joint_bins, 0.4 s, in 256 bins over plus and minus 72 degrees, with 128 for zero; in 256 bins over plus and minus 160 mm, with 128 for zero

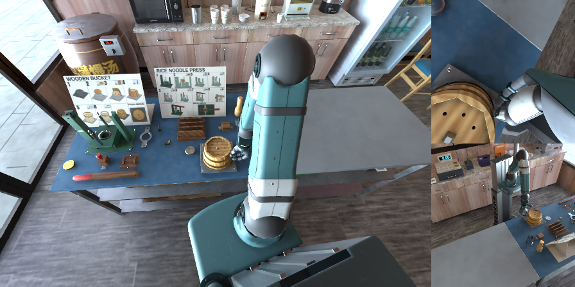R joints 19 28 138 14 96, 387 -78 91, 25 55 -80, -34 -72 -60, 5, tips 14 37 124, 21 57 126, 4 57 125. Torso joints 654. Base. Head -19 56. Camera 8 149 835, 53 -19 -83, -33 -94 0

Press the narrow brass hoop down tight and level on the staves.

130 125 129 129 126 16 128 128 128 128 128 128 128 128 128 128 128 128 128 128 128
